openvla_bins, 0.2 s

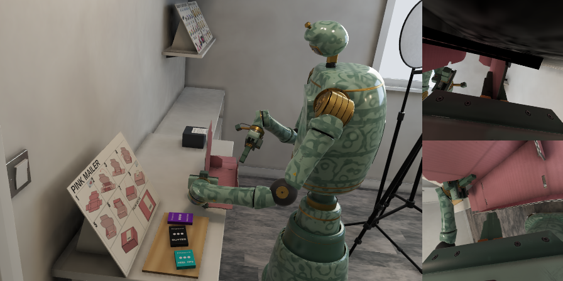R 133 81 1590, -45 85 -28, 4 34 94, 0. L -22 145 1521, 8 -18 98, -99 -9 7, 2. Base. Camera 1551, 7 -93 -37

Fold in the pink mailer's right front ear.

138 113 159 126 123 113 0 128 128 128 128 128 128 0 128 128 128
